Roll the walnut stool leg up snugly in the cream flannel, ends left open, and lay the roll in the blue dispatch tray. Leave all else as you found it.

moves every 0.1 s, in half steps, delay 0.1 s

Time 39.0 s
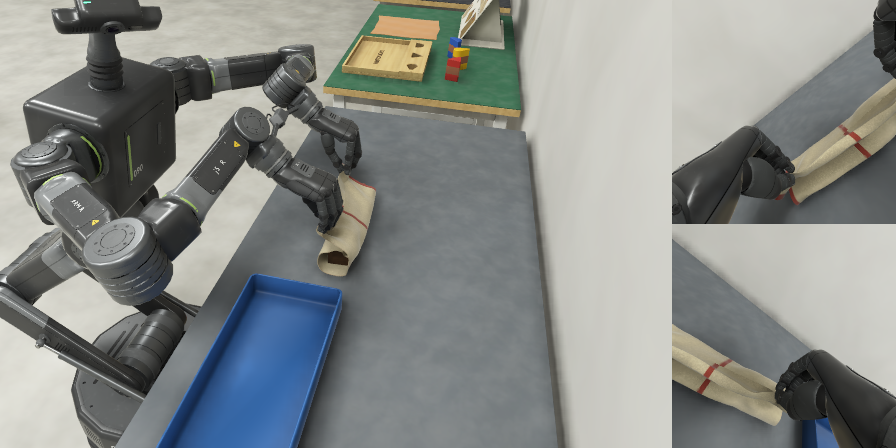C537 R495647449521598494595478476000t518548622i521558624m504551626r487551622l472552609e428620387 L506651502522597494405522523000t514463625i521450626m503451626r487453622l473451609e475623589

R472538506499500498500 L469542506
R481528505 L476530505499500498500
R487514503
Rt499510496
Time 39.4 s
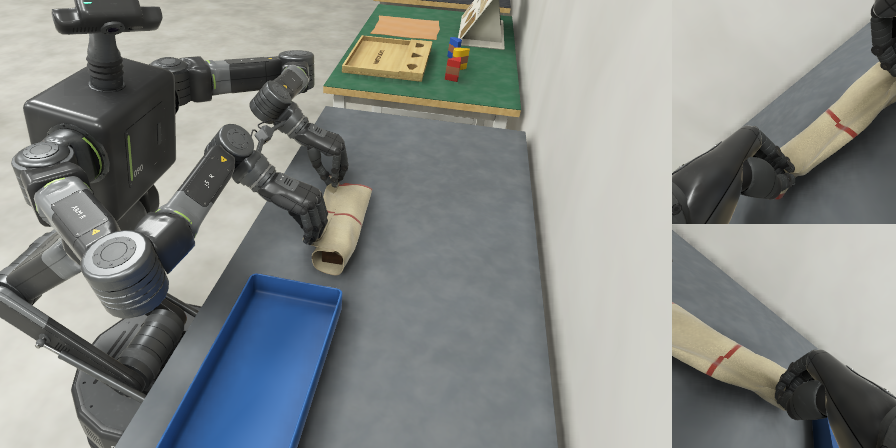C537 R490655451523597494594476476000t518548622i521558624m504551626r487551622l472552609e427625386 L500659503523597494406524523000t514463625i521450626m503451626r487453622l473451609e475628591

R498498501
hold
hold
R498498501502500499500
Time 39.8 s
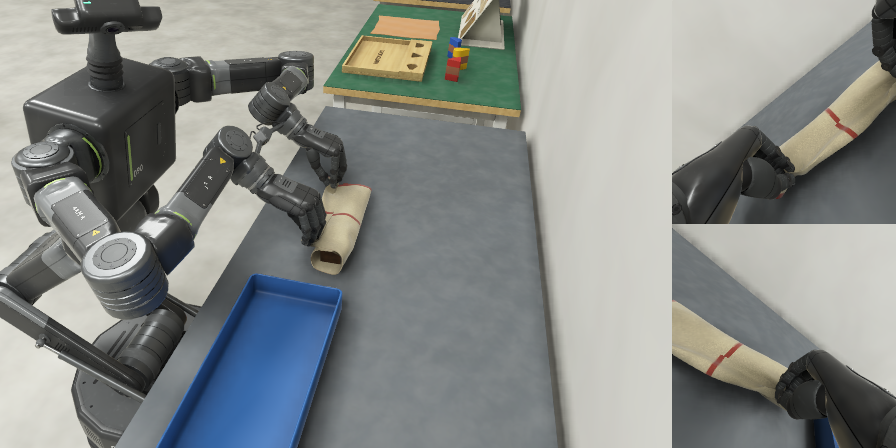C537 R489656451523597494594476476000t518548622i521558624m504551626r487551622l472552609e427625386 L500660503523597494406524523000t514463625i521450626m503451626r487453622l473451609e475628591

R496498501t498504498i500499500m500498499r500504501l499504501 L496498501t502480493i499508497m501504497r500498500l499498501
R493498500t497481504i500516503m499519502r499519504l496518503 L491498502t501494497i500496500m500493499r499489501l498492501
R490498500t497456504i501535502m499541501r499539502l498537500 L490498503t501510499i500485501m500484500r499477502l498480501
R490498503t497447502i500533501m500545499r500541500l500539496 L490498503t500516499i499480501m500481500r499478500l499479500
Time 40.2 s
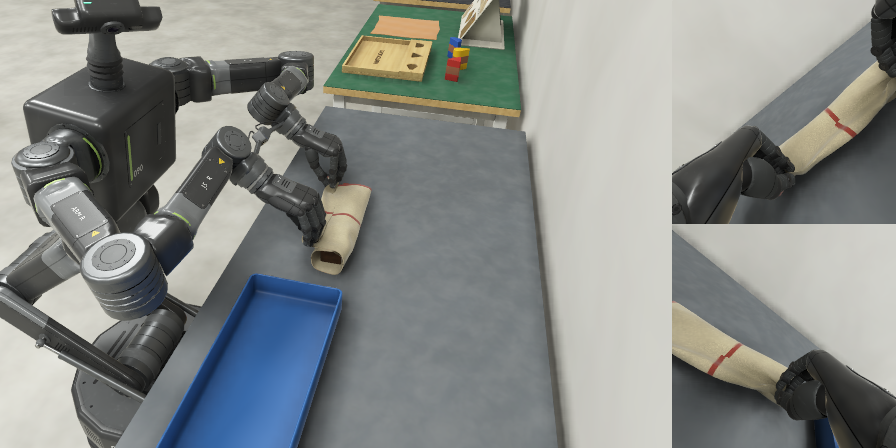C537 R489656451524597494594476476006t517542624i521566626m504560627r487561624l469563612e427625386 L499660504524597494406524523000t514463625i521449626m504448625r487447622l471447610e475628591

R488498504t499460498i500527498r501528497 L490498503t500518500i499481499m501486499r501485499l501483499
R488498504t500480497m501515497l503511496 L490498503t500510500i500487499m500489500
R481498505t500493499r501508498l502507497 L481498505501500502500i500495499m500494500l502496499
R469498506500500503500r500505499 L466498508502500503500l501498500
